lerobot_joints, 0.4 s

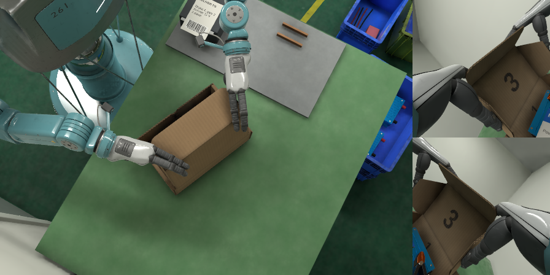R joints 12 21 -19 122 11 -41 13, 531 -134 212, 63 23 -74, 70 26 67, 96, tips 15 -13 123, 21 106 124, 4 107 125. L joints 68 45 -86 102 -19 -15 90, 571 68 213, 49 -45 -74, -55 50 -67, 96, tips 16 14 123, 21 -106 124, 4 -106 126. Torso joints 354. Base. Camera 729 -215 1408, -14 16 -98, 75 66 0
{"right_j1.pos": 12.3, "right_j2.pos": 20.8, "right_j3.pos": -18.6, "right_j4.pos": 121.6, "right_j5.pos": 10.6, "right_j6.pos": -41.4, "right_j7.pos": 13.1, "right_grip.pos": 100, "right_thumb_x.pos": 14.9, "right_thumb_y.pos": -12.6, "right_thumb_z.pos": 122.8, "right_index_x.pos": 21.0, "right_index_y.pos": 105.8, "right_index_z.pos": 124.2, "right_middle_x.pos": 4.3, "right_middle_y.pos": 106.5, "right_middle_z.pos": 125.5, "left_j1.pos": 68.4, "left_j2.pos": 45.4, "left_j3.pos": -85.9, "left_j4.pos": 102.0, "left_j5.pos": -19.0, "left_j6.pos": -15.3, "left_j7.pos": 90.1, "left_grip.pos": 100, "left_thumb_x.pos": 16.0, "left_thumb_y.pos": 13.5, "left_thumb_z.pos": 122.6, "left_index_x.pos": 21.4, "left_index_y.pos": -106.3, "left_index_z.pos": 124.0, "left_middle_x.pos": 4.1, "left_middle_y.pos": -106.2, "left_middle_z.pos": 125.5, "t1.pos": 353.8, "forward.pos": 0.0, "left.pos": 0.0, "turn_left.pos": 0.0}

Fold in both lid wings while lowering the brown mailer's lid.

{"right_j1.pos": 16.8, "right_j2.pos": 41.0, "right_j3.pos": -29.6, "right_j4.pos": 118.7, "right_j5.pos": 36.7, "right_j6.pos": -22.9, "right_j7.pos": 6.0, "right_grip.pos": 100, "right_thumb_x.pos": 16.2, "right_thumb_y.pos": -12.0, "right_thumb_z.pos": 123.0, "right_index_x.pos": 21.6, "right_index_y.pos": 105.4, "right_index_z.pos": 124.4, "right_middle_x.pos": 4.5, "right_middle_y.pos": 106.6, "right_middle_z.pos": 125.3, "left_j1.pos": 60.8, "left_j2.pos": 46.9, "left_j3.pos": -76.8, "left_j4.pos": 95.7, "left_j5.pos": -23.9, "left_j6.pos": 11.7, "left_j7.pos": 87.7, "left_grip.pos": 100, "left_thumb_x.pos": 17.1, "left_thumb_y.pos": 12.3, "left_thumb_z.pos": 122.9, "left_index_x.pos": 20.7, "left_index_y.pos": -106.1, "left_index_z.pos": 123.6, "left_middle_x.pos": 4.1, "left_middle_y.pos": -106.3, "left_middle_z.pos": 125.5, "t1.pos": 353.8, "forward.pos": 0.0, "left.pos": 0.0, "turn_left.pos": 0.0}
